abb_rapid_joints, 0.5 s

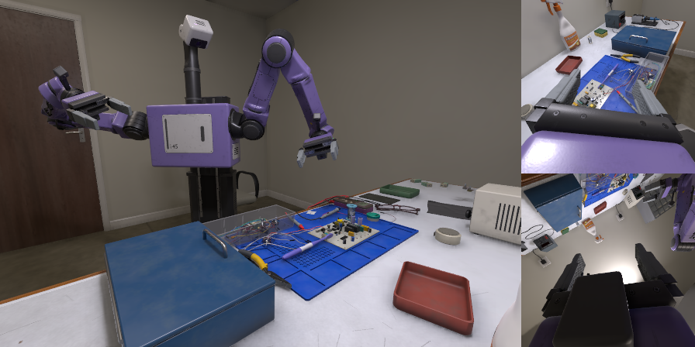R joints 128 79 69 132 137 44 -33, 402 -90 330, 18 92 -34, -87 31 39, 94. L joints 147 16 -86 142 -136 128 135, 263 477 199, 93 -15 -35, -25 -93 -28, 94. Torso joints 642. Camera 1009 419 294, -97 -15 -19, -15 99 -1
T_ROB_R: MoveAbsJ [128.1,79.4,68.8,132.0,137.3,44.3,-33.1], vmax, fine, tool0;
T_ROB_R: g_MoveTo 94.0;
T_ROB_L: MoveAbsJ [146.8,16.4,-85.7,141.8,-135.5,127.8,134.6], vmax, fine, tool0;
T_ROB_L: g_MoveTo 94.0;
Set_torso [642.2];

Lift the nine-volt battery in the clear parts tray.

T_ROB_R: MoveAbsJ [123.7,78.5,73.1,132.7,135.3,43.1,-33.1], vmax, fine, tool0;
T_ROB_R: g_MoveTo 54.0;
T_ROB_L: MoveAbsJ [145.7,17.0,-83.1,142.0,-131.2,127.7,133.8], vmax, fine, tool0;
T_ROB_L: g_MoveTo 59.0;
